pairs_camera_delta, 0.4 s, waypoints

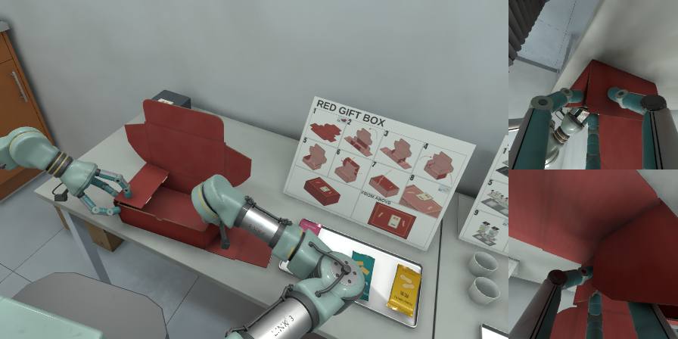R -92 114 916, -5 24 97, -95 -31 2, 0, tips 0 -6 145, 5 7 144, -4 6 145. L -346 80 879, 70 55 46, -43 -18 88, 41, tips 0 34 146, 22 -12 145, -23 -13 145. Base. Camera 746, 6 -74 -67

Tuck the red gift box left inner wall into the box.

R: position x=+0 y=+11 z=+8 rotation rx=-1.6 ry=-0.3 rz=-0.1 grip=+39 thumb thumb_x=+0 thumb_y=+28 thumb_z=-20 index index_x=-30 index_y=-22 index_z=-31 middle middle_x=+31 middle_y=-23 middle_z=-34 | L: position x=+5 y=+22 z=+14 rotation rx=+9.4 ry=-16.7 rz=+14.9 grip=-3 thumb thumb_x=+0 thumb_y=+0 thumb_z=+0 index index_x=-1 index_y=+1 index_z=+0 middle middle_x=+3 middle_y=+2 middle_z=-1 | base forward=+0 left=+0 turn_left=+0.0
